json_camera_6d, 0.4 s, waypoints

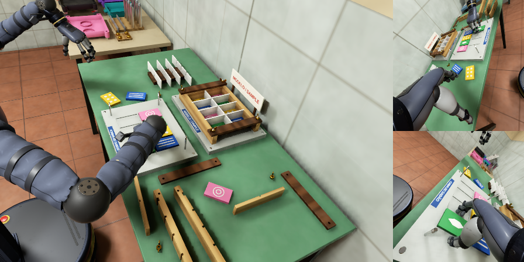R -203 62 1027, -10 72 69, -43 -66 62, 63, tips 15 7 124, 24 85 126, 7 85 125, -10 41 66, -22 39 59. L -516 -322 1197, -8 73 68, -95 -27 18, 96, tips 15 12 123, 21 -106 124, 4 -106 125, -13 -107 122, -28 -104 102. Base. Camera 801, 9 -73 -68
{"right": {"position": [-0.203, 0.062, 1.027], "rotation": [-0.900, 0.235, -0.368, -0.426, -0.655, 0.623], "gripper": 0.063, "thumb": [0.015, 0.007, 0.124], "index": [0.024, 0.085, 0.126], "middle": [0.007, 0.085, 0.125], "ring": [-0.010, 0.041, 0.066], "little": [-0.022, 0.039, 0.059]}, "left": {"position": [-0.516, -0.322, 1.197], "rotation": [-0.313, 0.632, -0.709, -0.946, -0.272, 0.175], "gripper": 0.096, "thumb": [0.015, 0.012, 0.123], "index": [0.021, -0.106, 0.124], "middle": [0.004, -0.106, 0.125], "ring": [-0.013, -0.107, 0.122], "little": [-0.028, -0.104, 0.102]}, "base": [0.000, 0.000, 0.000]}

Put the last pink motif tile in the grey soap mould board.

{"right": {"position": [-0.182, 0.044, 0.996], "rotation": [-0.954, 0.135, -0.268, -0.286, -0.684, 0.671], "gripper": 0.067, "thumb": [0.015, 0.004, 0.124], "index": [0.024, 0.089, 0.126], "middle": [0.007, 0.089, 0.125], "ring": [-0.010, 0.040, 0.066], "little": [-0.021, 0.039, 0.059]}, "left": {"position": [-0.516, -0.322, 1.197], "rotation": [-0.313, 0.632, -0.709, -0.946, -0.272, 0.175], "gripper": 0.096, "thumb": [0.015, 0.012, 0.123], "index": [0.021, -0.106, 0.124], "middle": [0.004, -0.106, 0.125], "ring": [-0.013, -0.107, 0.122], "little": [-0.028, -0.104, 0.102]}, "base": [0.000, 0.000, 0.000]}
